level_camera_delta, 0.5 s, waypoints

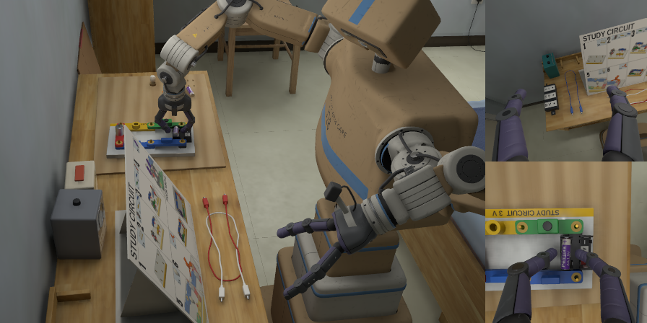R -144 962 1411, -1 96 26, 100 0 6, 28, tips 0 -23 146, 0 22 147. L 111 689 650, -81 58 -8, -1 12 99, 126, tips 0 75 146, 0 -74 147. Base. Camera 1016, 3 60 80, 100 -5 0

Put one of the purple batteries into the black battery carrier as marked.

R500501500500501500488t500507500i500495500 L500500500 B500500500
